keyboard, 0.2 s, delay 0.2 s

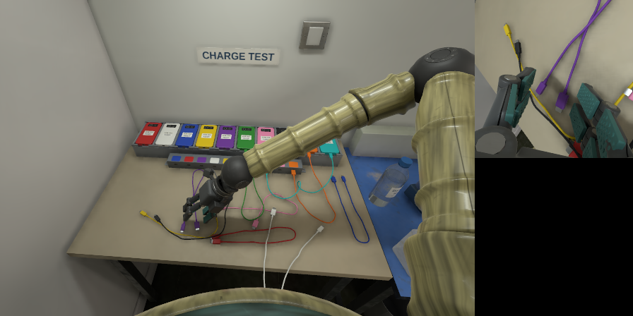R -129 643 398, -56 83 -2, 81 56 20, 59. Base. Camera 1494, 0 70 71, 100 0 0

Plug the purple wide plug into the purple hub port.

> a8 r7 s1 i3 l11
